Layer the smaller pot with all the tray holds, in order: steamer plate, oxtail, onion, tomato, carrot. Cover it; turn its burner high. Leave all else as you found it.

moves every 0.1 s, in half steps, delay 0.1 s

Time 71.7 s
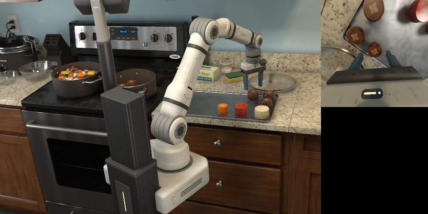C525 R593720735500600500408500460069e534626673

R499540498
R498536499
R498528501
R500516500
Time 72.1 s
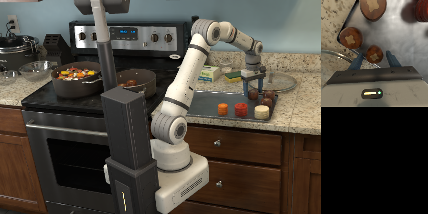C525 R593727735500600500408500460069e536628675

hold
hold
R500498500500500500480
hold
R500500500
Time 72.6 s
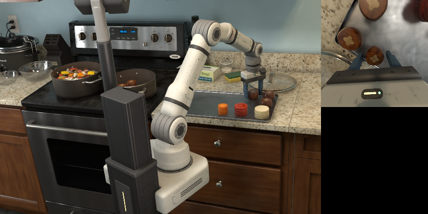C525 R593728735500600500408500460064e536628675

hold
hold
hold
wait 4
R498472501500500500497
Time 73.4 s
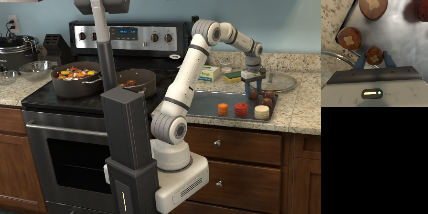C525 R593728735500600500408500460051e536628675

R494440502
R480412503
R462404506500498500500
R441412511
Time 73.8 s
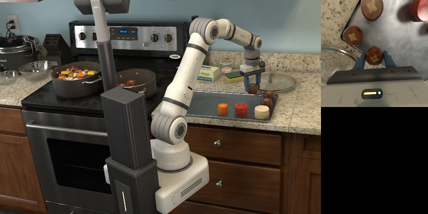C525 R591715735500600500408500460051e530623671

R423424514500496500497
R411440517500496500500
R403452517500496500500
R397466518499494502500
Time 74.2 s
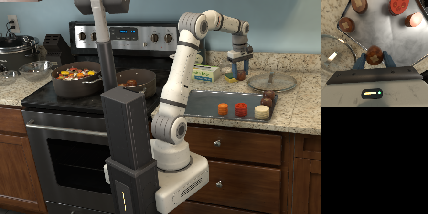C525 R574700738501600500410501457051e518616666

R393472519499494502500
R392480520500496500500
R392484520500496500500
R392488520501494502500
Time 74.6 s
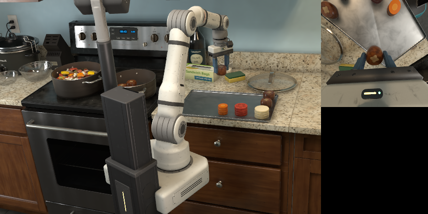C525 R551695743501600500411501454051e508612663

R392492520501494502500
R391496518500494500500
R392498520500494500500
R392500520
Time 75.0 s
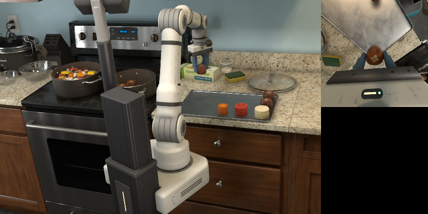C525 R528693747501600500413501450051e500610661

R392500520501496502500
R392498520501494502500
R392500520500494500500
R392502520500494500500
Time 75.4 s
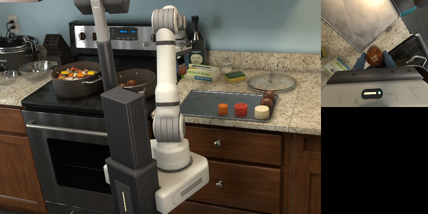C525 R507693751500600500415500447051e495610662

R390502520
R392502520501496502500
R392502520501494502500
R392504520501494502500
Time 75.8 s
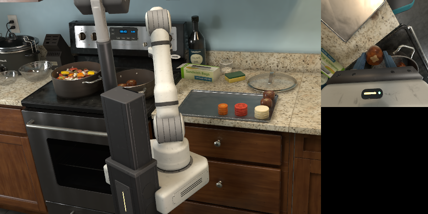C525 R481694756501600500417501444051e487612667

R392508520500494500500
R392512520
R397514518501496502500
R419520515501496502500
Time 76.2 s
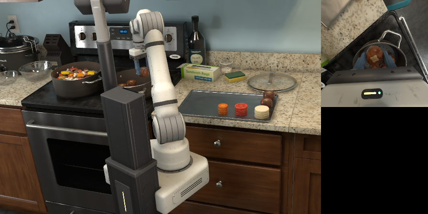C525 R458696760501600500419501441051e478616673

R445522510
R472516505
hold
hold
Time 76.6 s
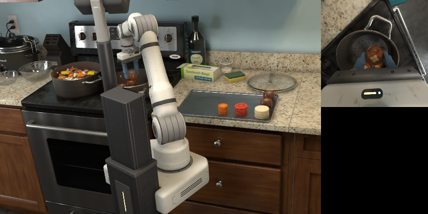C525 R447700762500600500420500440051e475618676

hold
R500518500
R502542499500498500500
R502566499
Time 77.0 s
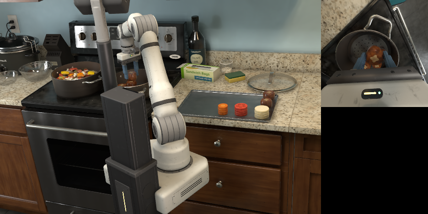C525 R448702762500600500420500440051e475618677

R500578500
R500574500
R500560500
R501544498
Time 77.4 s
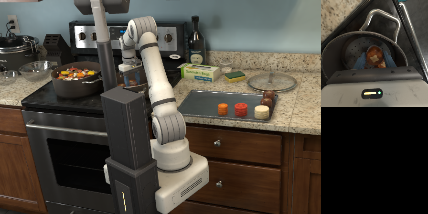C525 R448718762500600500421500439051e473621682

R499530498500500500512
R500516500
hold
hold
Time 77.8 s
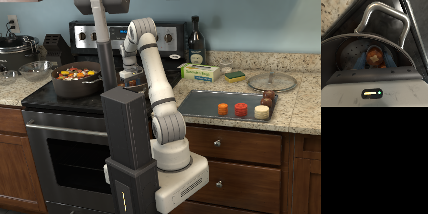C525 R448724762500600500421500439056e473623683

hold
hold
hold
hold
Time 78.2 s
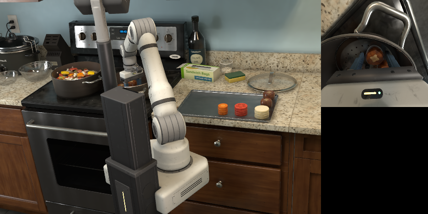C525 R448723762500600500421500439063e473623683

R500472500
R500440500
R507414496
R521410493
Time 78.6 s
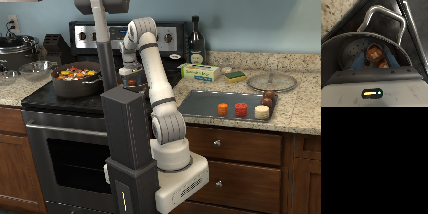C525 R448715762500600500421500439063e474620679

R552428484500502500500
R582454473
R599472466
R602482465500502500503
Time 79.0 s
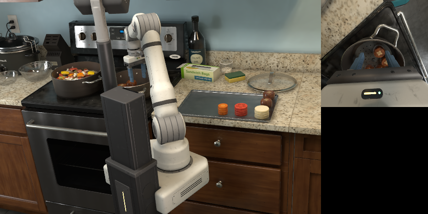C525 R461702757500600500420500440063e482614670

R602488465
R604490465
R604492463
R602494463498502499500
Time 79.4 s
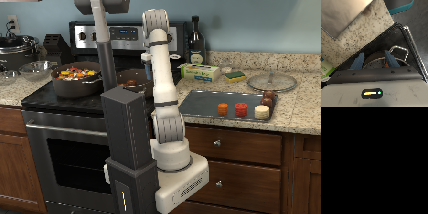C525 R480699751500600501420500441063e488610663

R602496465
R604498465500502500500
R604498465
R604498465499502498500
